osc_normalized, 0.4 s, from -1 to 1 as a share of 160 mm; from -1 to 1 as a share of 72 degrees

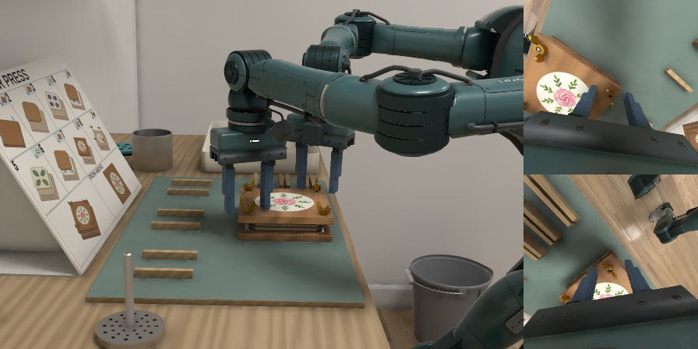R 427 -57 67, 1 0 -100, -90 44 -1, 50. L 547 64 67, 0 0 -100, 92 39 0, 50. Base. Camera 530 1041 392, 0 -96 -27, -100 0 2

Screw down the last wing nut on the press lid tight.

[0.000, 0.000, 0.000, 0.000, 0.000, 0.002, 0.92, 0.000, 0.000, 0.000, 0.000, 0.000, 0.000, 0.89, 0.000, 0.000, 0.000]
